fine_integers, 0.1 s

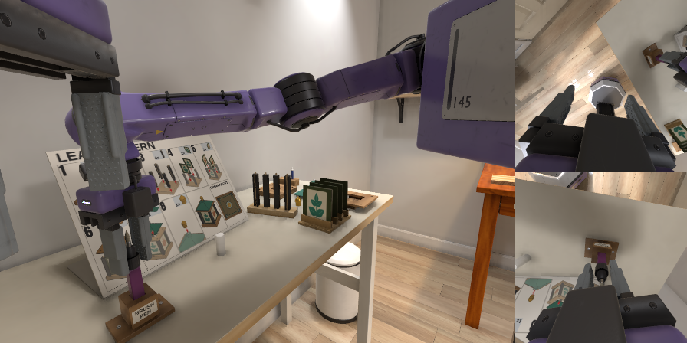R 639 -34 110, -1 0 -100, 43 90 0, 32. L 561 176 277, 0 0 -100, 0 -100 0, 94. Base. Camera 442 328 319, -1 -98 -22, -100 2 -5
63878,-3386,11025,-6908,-30593,24,3247,56061,17578,27655,31413,2,11,9400,0,0,0

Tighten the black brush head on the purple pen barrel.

63894,-3387,11107,3158,-31211,-85,3247,56059,17574,27650,31414,1,12,9400,-2,0,-2
